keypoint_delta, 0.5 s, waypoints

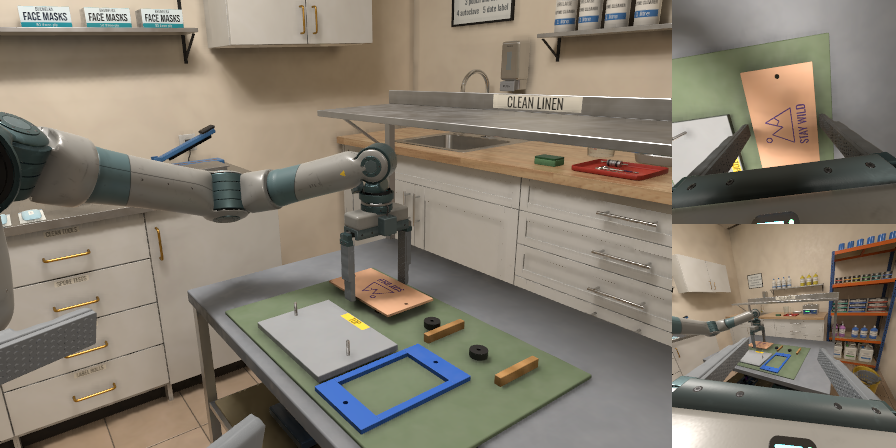R -113 169 251, 52 7 85, 83 21 -52, 128. L 70 443 983, 0 100 0, 84 0 55, 128. Base. Camera 479, -1 30 95, 100 4 0

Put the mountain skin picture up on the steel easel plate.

R500500500500500500500500500 L500500500480500488518500513 B500500500
